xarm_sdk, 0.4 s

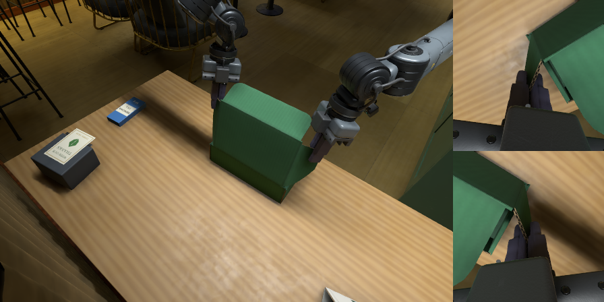R 295 -136 181, 24 6 -97, 63 -77 11, 6. L 305 160 182, 23 -8 -97, -69 -71 -11, 6. Base. Camera 775 205 678, -55 -34 -77, -57 82 5
right.set_servo_cartesian([295.2, -135.8, 180.7, 173.5, -12.8, 40.5])
right.set_gripper_position(56)
left.set_servo_cartesian([305.5, 160.1, 181.9, -173.8, -12.6, -45.6])
left.set_gripper_position(57)
base.move(0.0, 0.0, 0.0)

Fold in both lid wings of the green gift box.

right.set_servo_cartesian([283.9, -120.2, 178.0, 175.2, -26.5, 22.2])
right.set_gripper_position(0)
left.set_servo_cartesian([294.4, 147.9, 178.7, -175.3, -26.0, -27.2])
left.set_gripper_position(4)
base.move(0.0, 0.1, 0.0)
